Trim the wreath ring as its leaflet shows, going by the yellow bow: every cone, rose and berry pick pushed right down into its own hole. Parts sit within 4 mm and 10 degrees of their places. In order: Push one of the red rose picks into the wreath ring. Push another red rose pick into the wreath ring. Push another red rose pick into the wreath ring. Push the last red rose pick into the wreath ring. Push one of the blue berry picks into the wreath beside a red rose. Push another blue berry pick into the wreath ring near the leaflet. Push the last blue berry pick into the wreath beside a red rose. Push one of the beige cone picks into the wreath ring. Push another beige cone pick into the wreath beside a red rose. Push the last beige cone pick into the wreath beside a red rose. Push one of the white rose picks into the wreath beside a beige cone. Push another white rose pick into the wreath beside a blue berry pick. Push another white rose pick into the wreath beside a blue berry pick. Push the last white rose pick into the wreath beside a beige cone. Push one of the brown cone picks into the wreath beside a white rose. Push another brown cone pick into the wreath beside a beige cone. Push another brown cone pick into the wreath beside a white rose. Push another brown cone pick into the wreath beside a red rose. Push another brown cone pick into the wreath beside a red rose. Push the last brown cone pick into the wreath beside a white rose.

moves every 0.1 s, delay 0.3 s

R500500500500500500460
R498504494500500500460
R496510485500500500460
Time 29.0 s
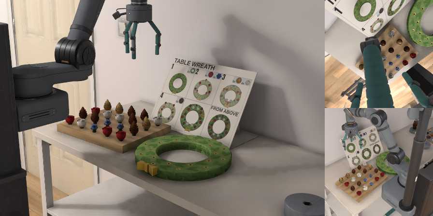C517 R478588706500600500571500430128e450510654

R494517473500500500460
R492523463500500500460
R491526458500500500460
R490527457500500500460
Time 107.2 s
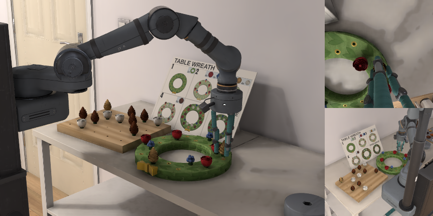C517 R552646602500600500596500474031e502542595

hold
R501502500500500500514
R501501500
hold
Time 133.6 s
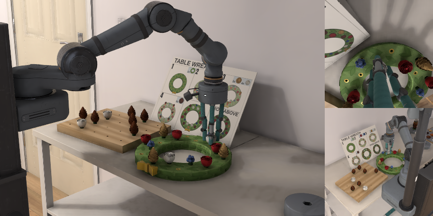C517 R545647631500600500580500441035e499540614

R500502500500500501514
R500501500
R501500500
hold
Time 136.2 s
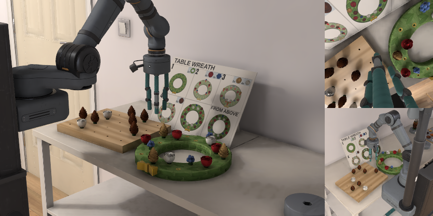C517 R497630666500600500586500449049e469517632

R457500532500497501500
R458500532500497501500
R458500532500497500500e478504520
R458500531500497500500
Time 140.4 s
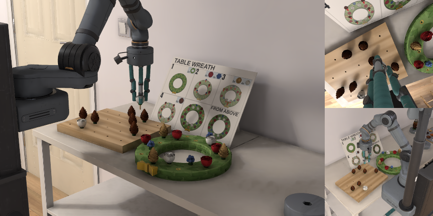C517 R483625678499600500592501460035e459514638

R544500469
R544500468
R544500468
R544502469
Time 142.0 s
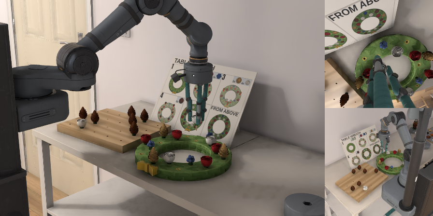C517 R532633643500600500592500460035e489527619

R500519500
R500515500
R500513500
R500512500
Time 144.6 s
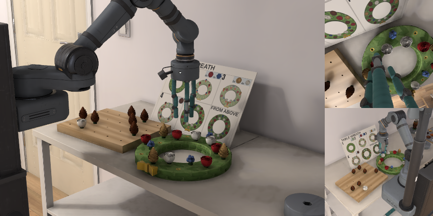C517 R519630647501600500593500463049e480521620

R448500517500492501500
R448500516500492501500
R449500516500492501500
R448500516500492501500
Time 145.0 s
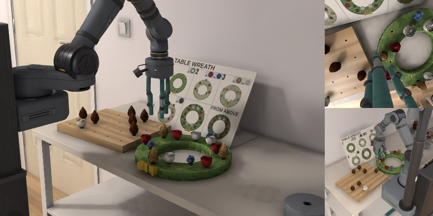C517 R496630654501600501596499473049e468514623

R448500516499493501500e475498510
R448500517499493501500
R449500516500492502500
R449500517501492502500
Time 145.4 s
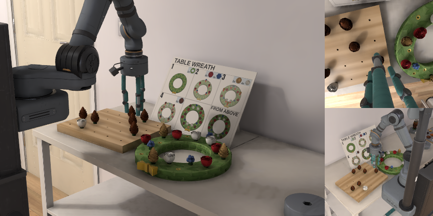C517 R474630661501600501599499485049e456510627

R448500517500492501500
R448500516500492501500
R449503516500492501500
R453506515500493501500
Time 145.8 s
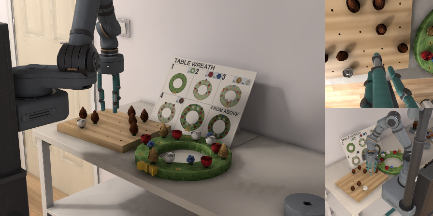C517 R454630667501600500600499495049e445509632

R465511511500494501500
R478513507500495501500
R490509503
R498503501
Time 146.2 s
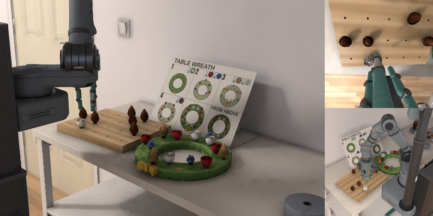C517 R429631674501600500600499508049e433510640

hold
hold
R501508500
R501517500
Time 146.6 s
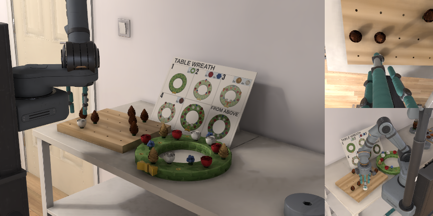C517 R423635676501600500599499513049e430512644

R500522500
R500522500
R500520500
R500516500501499501481
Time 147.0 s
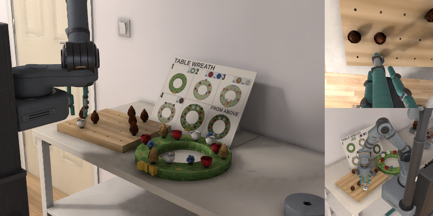C517 R423637676500600500599500513049e430514647

R500509500
R500503500
R500501500
hold
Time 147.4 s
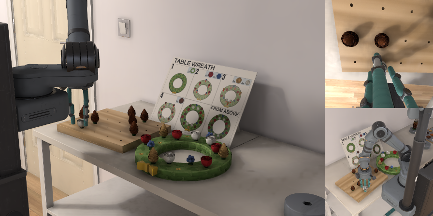C517 R423647676500600500599500513049e429520652

hold
hold
R500500500500500500495
hold
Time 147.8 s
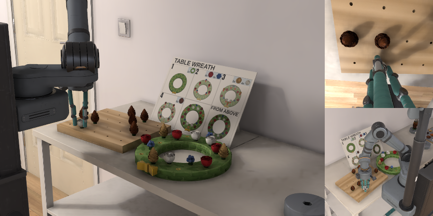C517 R423648676499600500599501513035e429520653

hold
R500490500
R500479500
R502466498
R505459495
R514460485
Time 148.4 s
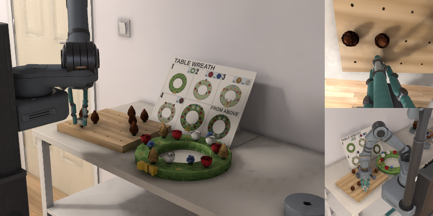C517 R423645676499600501599501513035e429519651

R525466475
R534479466
R538492461499501499500
R539499460e515496466
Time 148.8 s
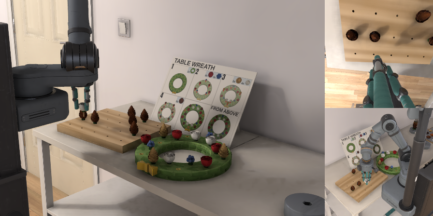C517 R428629672499600501599501514035e433509638

R539500460
R540500459
R540501459
R540501460e511504467
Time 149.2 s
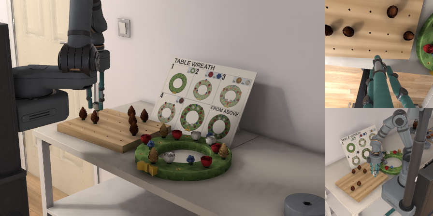C517 R442625658499600501599501513035e440504621

R540500460e510506467
R539500458e511503473
R539500460e512502476
R540501462499500499500
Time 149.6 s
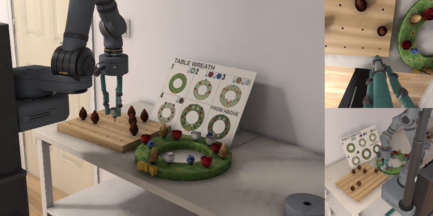C517 R462625639499600500599501513035e446504607

R539501461
R538501460
R537502462
R531504470
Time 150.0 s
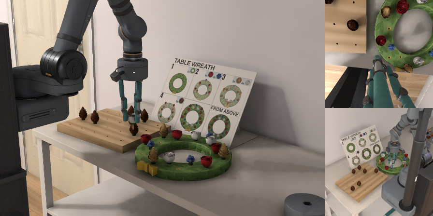C517 R479625621499600501599501513035e452505596

R522506479
R511504490
R503501497
hold
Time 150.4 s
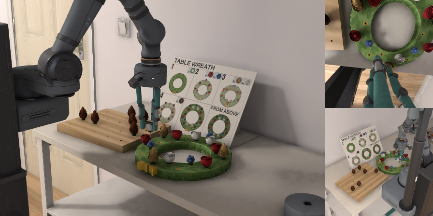C517 R493626607499600501599501513035e459508589

R500500501
hold
hold
hold
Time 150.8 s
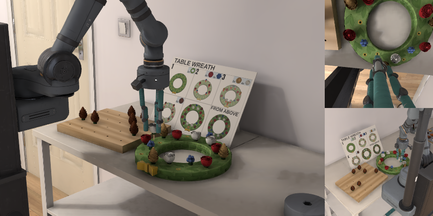C517 R495627605500600500599500513035e461508588

R501500501
hold
hold
hold
R500512500
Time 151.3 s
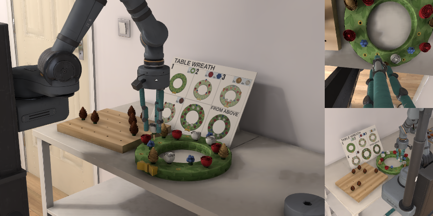C517 R495627606500600500599500513035e461508588

R500525499
R500532499
R500532500
R499526500
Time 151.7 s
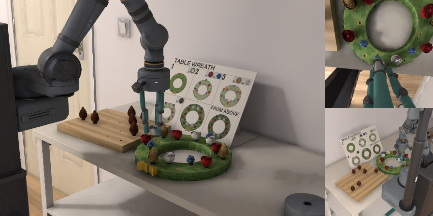C517 R495631605500600500599500513035e462509589

R499520500
R500517500
R500515500
R501509500
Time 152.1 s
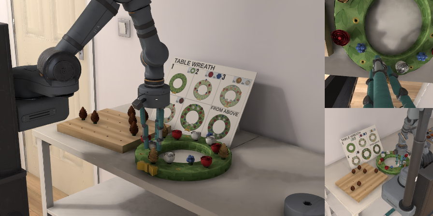C517 R495643605500600500599500513035e471516593

hold
hold
R500502500500500500514
R500501500
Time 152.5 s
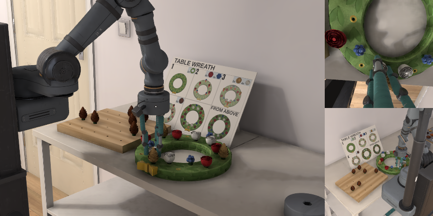C517 R495648605500600500599500513035e474520594

hold
hold
hold
hold
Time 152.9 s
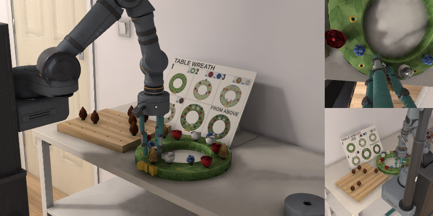C517 R495648605500600500599500513045e474520594

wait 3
R500488500
R500474502
R497464508
R493461517499500501496
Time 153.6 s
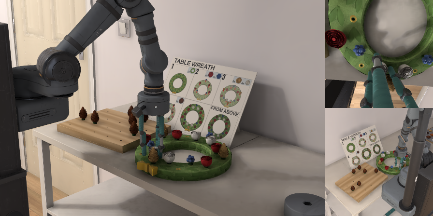C517 R495648605500600500599500513049e474520594

R488471532499499501500
R484485545
R481495550500499501500
R480499552500499501500
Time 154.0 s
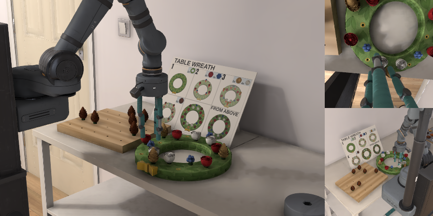C517 R493632611500600500599500513046e465511593

R481500552500498500500
R481500551
R481502550501498500500e494506531
R482506547e495509530
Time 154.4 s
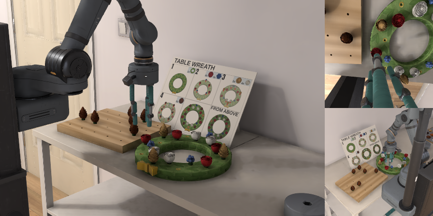C517 R485630632500600499599500515045e460509605

R487511535501498501500
R492513522
R497509510
hold
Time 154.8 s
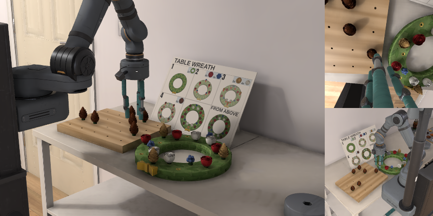C517 R477632653500600499598500517045e458512620

hold
R500500500
R500502501
R500509501
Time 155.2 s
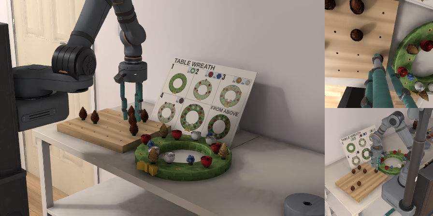C517 R475635657500600500598501518045e458514626

R500516500
R500521500
R500523500
R500521500
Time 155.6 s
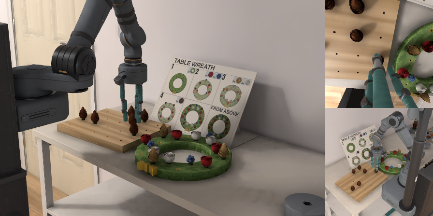C517 R475638657499600500598501518045e459515626

R500516500500500499481
R500509500
R500503500
hold
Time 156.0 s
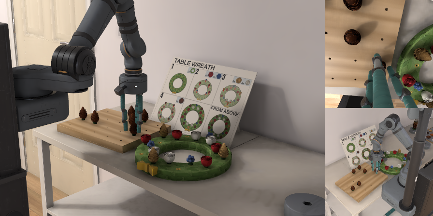C517 R475647657499600500598501518045e462521632

hold
hold
R500500500500500500494
hold
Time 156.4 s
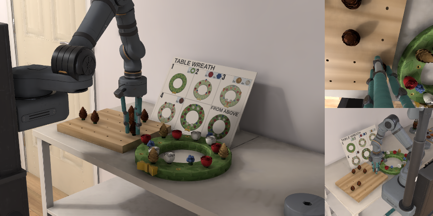C517 R475648657500600500598500518032e462522633

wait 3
R500491499
R500479499
R501467498
R502461495
R508461484
R514465472
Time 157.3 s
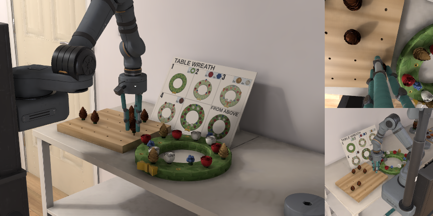C517 R475644657500600500598500518031e461519630

R520477461
R524490454
R525498452
R525500451
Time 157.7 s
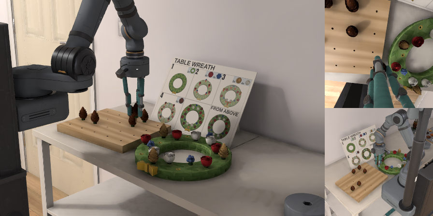C517 R478629652501600500598499519031e457510617

R524501451
R524500452
R525500452
R525500451e508506471
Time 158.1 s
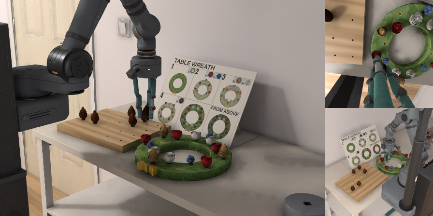C517 R488625633500600501598500518031e460508603

R525500452
R524500452
R524501453
R523503456
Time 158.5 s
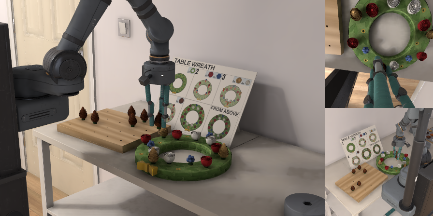C517 R499625612499600501598500518031e464509591

R518505464
R512506475
R506503488
hold
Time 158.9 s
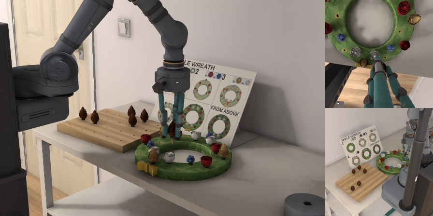C517 R511626589499600501598500518031e469512580

hold
R500500501
hold
hold
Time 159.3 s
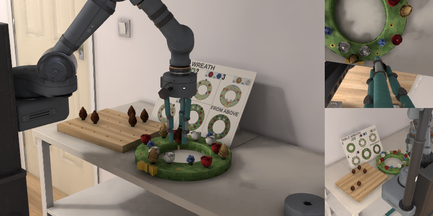C517 R515627582500600500598500518031e471514577

R500509501
R501519501
R501526501
R500527500
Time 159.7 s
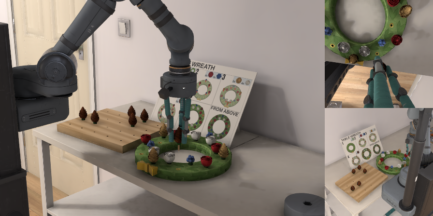C517 R515627582500600500598500518031e471514577

R500525500
R500521500
R499518500
R499515500
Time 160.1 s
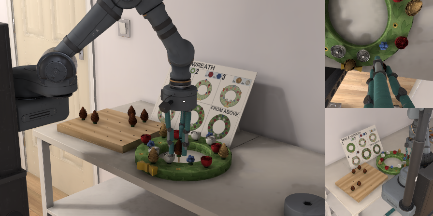C517 R515639583500600500598500518031e477519578

R500513500
R500511500
R500507500
hold
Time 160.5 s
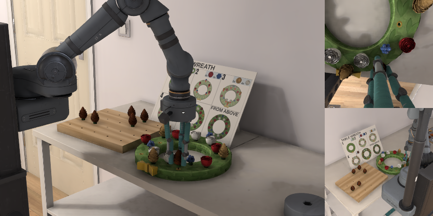C517 R515646583500600500598500518031e481523578

hold
R500502500500500501514
hold
R500501500
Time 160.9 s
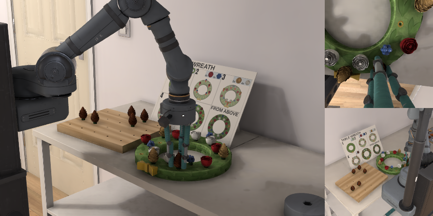C517 R515648582501600500598499518031e483525578

hold
hold
hold
hold
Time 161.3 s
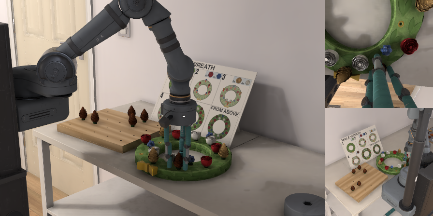C517 R515648583500600500598500518045e483525578

hold
R500487500
R499473502
R496463510
R492460520
R486472535
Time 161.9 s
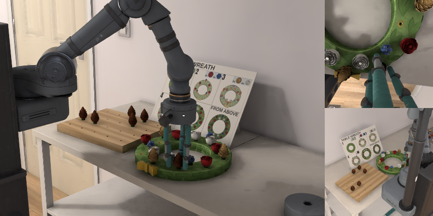C517 R515646583500600500598500518045e482524578

R481486546e484490524
R479496553
R478499553
R478500553
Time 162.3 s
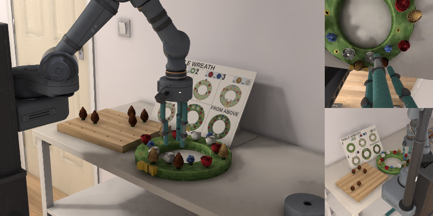C517 R511631591500600500598499518045e472514582

R479500553
R478500553
R478500552
R479500552
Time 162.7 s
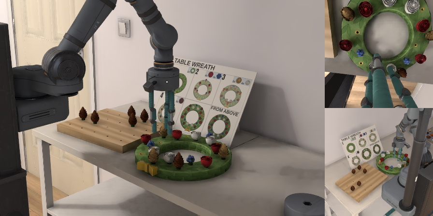C517 R502630613500600499598500518045e467512595

R479500552
R478500553
R478500553
R479500552e492509531
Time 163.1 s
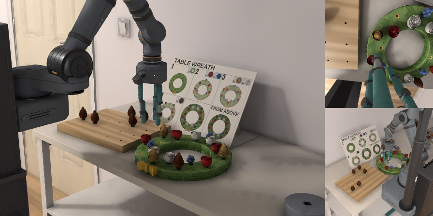C517 R493630633500600499598500518045e464511610

R479500552
R479502550
R480506549
R485511538
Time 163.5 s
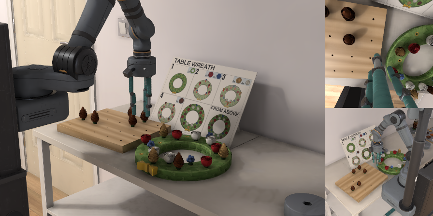C517 R483630656500600499598500518045e461514625

R491514523
R496509510
hold
R500500500
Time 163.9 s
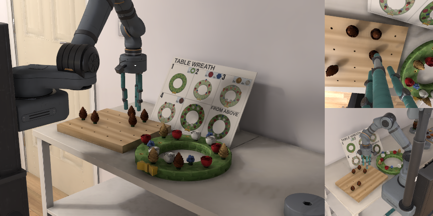C517 R474632678500600499598500518045e457518640

hold
R500501500
R500508500
R500517500
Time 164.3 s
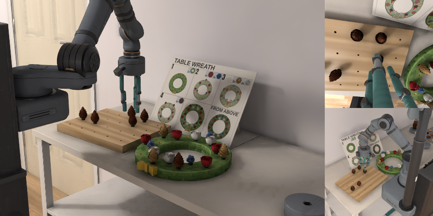C517 R473635682500600500598500518045e457520642

R500522500
R500523500
R500520500
R500516500501500500481
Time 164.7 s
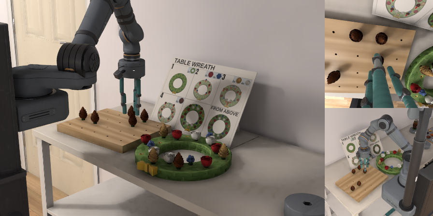C517 R473639682500600500598500518045e458522644

R500510500
hold
hold
hold
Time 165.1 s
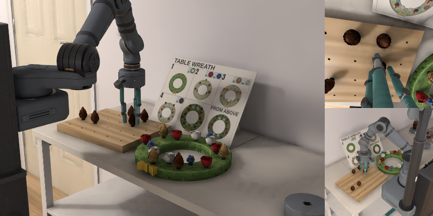C517 R473647682500600500598500518045e460527648

hold
hold
hold
hold
